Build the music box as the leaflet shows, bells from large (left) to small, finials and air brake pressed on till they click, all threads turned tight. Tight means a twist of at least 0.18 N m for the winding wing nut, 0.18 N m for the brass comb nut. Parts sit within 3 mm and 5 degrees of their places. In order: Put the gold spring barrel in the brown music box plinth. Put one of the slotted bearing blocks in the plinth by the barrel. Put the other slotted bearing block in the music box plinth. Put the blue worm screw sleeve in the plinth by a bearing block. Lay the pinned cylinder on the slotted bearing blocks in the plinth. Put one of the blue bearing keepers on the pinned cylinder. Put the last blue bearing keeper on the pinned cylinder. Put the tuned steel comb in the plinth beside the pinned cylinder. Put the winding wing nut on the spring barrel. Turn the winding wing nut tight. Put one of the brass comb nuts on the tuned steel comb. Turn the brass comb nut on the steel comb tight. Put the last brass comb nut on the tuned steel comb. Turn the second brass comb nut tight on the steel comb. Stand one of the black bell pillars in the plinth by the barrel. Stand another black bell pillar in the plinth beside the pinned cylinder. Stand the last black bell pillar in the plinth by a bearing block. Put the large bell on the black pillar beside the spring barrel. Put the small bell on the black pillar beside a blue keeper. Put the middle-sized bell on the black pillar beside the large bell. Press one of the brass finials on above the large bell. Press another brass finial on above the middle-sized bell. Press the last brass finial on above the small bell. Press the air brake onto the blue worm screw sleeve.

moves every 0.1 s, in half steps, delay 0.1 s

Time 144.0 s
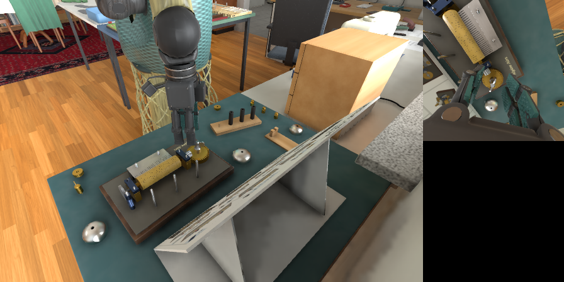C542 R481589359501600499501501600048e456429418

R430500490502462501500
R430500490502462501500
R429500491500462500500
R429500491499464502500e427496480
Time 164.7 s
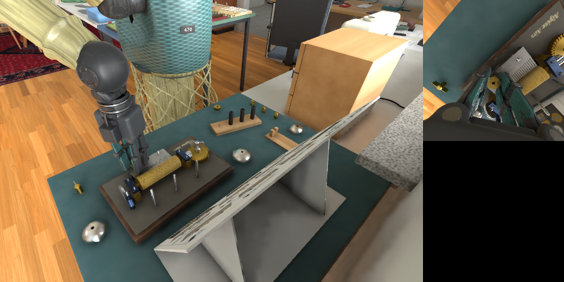C542 R454599344502600499588498453022e362471381

R499498502500606500500
R499498502500604500500e534464508
R499498502500604500500
R499498502503608500500
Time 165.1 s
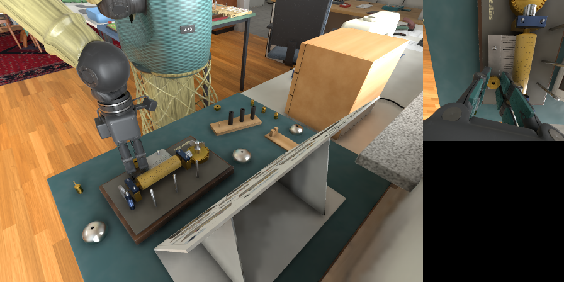C542 R454599344501600499528498404022e370463383

R499498502503610500500e549456512
R499498502502610501500
R499498502502610501500e564452515
R499498502502610501500
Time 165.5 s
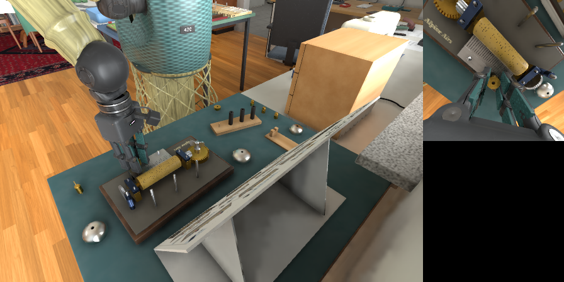C542 R454599344502600499447500415022e382453386

R499498502502610501500e574456518
R499498502502610501500
R499498502502610501500
R499498502503610502500e578466519
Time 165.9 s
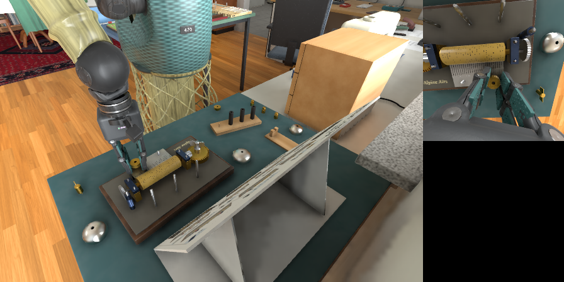C542 R454599344502600498401501483022e399444390

R500498503504608501500
R500498503503608500500
R500498503502608501500
R500498503502610501500e579482522
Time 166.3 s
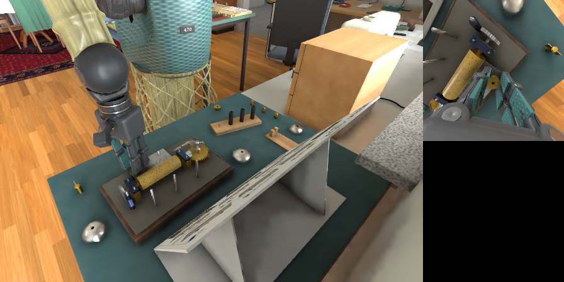C542 R454599344502600499421502561022e416438394

R500498503502610501500
R500498503502610501500e574490521
R500498503503610502500
R500498503503608502500
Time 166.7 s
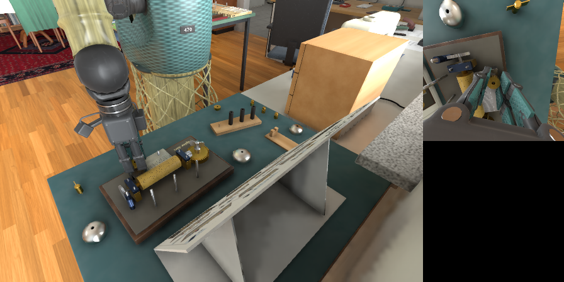C542 R454599344502600499494501600022e431436399

R502498504502608501500e573498520
R502498504502608501500
R503498502503598500500
R503498502503558500500
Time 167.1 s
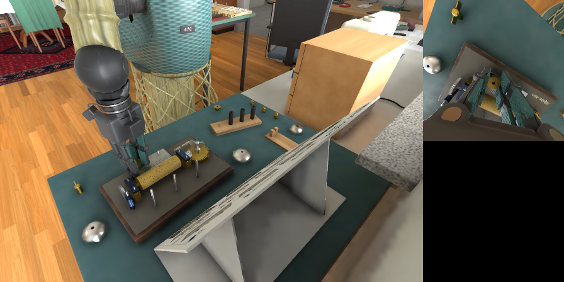C542 R453599344502600499567500574022e446436403

hold
R502498501503502500500
hold
hold
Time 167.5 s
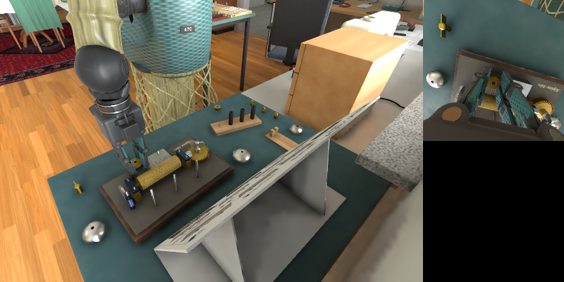C542 R453599344501600499573500568022e448436403

R502498504500452500510
R502498504500406500509e438496483
R500498503500390500500
R498498499500388500500
